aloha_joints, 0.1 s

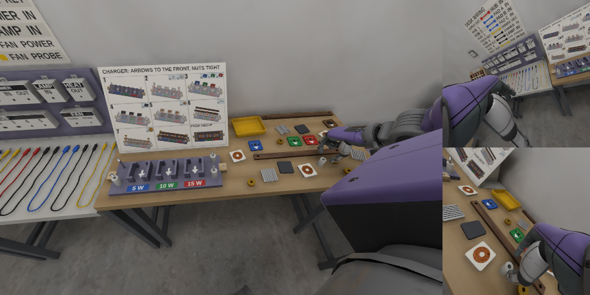R joints 48 118 -84 112 66 9 31, 264 -535 58, 1 0 -100, 100 -7 1, 17, tips 15 24 124, 15 69 126, 6 44 74, -10 40 66. L joints 125 116 -46 138 112 -95 27, 240 360 377, 0 0 -100, -100 0 0, 96, tips 15 12 123, 21 -106 124, 4 -106 125, -13 -107 122. Torso joints 441. Base. Head -32 49. Camera 149 -41 502, 56 -35 -75, -53 -85 0
[2.184, 2.021, -0.795, 2.405, 1.962, -1.651, 0.477, 1.00, 0.015, 0.012, 0.123, 0.021, -0.106, 0.124, 0.004, -0.106, 0.125, -0.013, -0.107, 0.122, 0.846, 2.060, -1.459, 1.946, 1.152, 0.150, 0.533, 0.18, 0.015, 0.024, 0.124, 0.015, 0.069, 0.126, 0.006, 0.044, 0.074, -0.010, 0.040, 0.066, 0.441, 0.000, 0.000, 0.000, -0.554, 0.850]

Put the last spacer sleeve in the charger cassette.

[2.184, 2.021, -0.795, 2.405, 1.962, -1.651, 0.478, 1.00, 0.015, 0.012, 0.123, 0.021, -0.106, 0.124, 0.004, -0.106, 0.125, -0.013, -0.107, 0.122, 0.854, 2.027, -1.477, 1.924, 1.150, 0.151, 0.519, 0.18, 0.015, 0.025, 0.124, 0.015, 0.069, 0.126, 0.006, 0.043, 0.074, -0.010, 0.040, 0.066, 0.441, 0.000, 0.000, 0.000, -0.552, 0.848]
